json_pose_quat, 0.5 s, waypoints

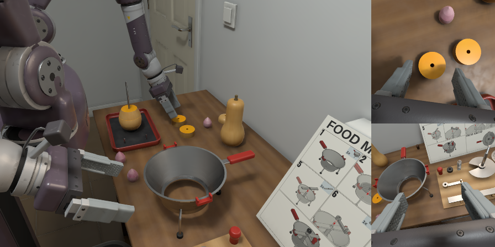R 167 -313 234, 84 -2 -55, -5 -100 -5, 94. L 463 203 62, 39 -22 -90, -49 -87 0, 70. Base. Camera 138 -673 574, 33 78 -52, 92 -39 0
{"right": {"position": [0.167, -0.313, 0.234], "rotation": [0.007, -0.879, 0.035, -0.475], "gripper": 0.094}, "left": {"position": [0.463, 0.203, 0.062], "rotation": [0.057, 0.941, -0.248, 0.222], "gripper": 0.070}, "base": [0.000, 0.000, 0.000]}

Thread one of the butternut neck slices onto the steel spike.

{"left": {"position": [0.474, 0.197, 0.025], "rotation": [0.055, 0.942, -0.245, 0.222]}}
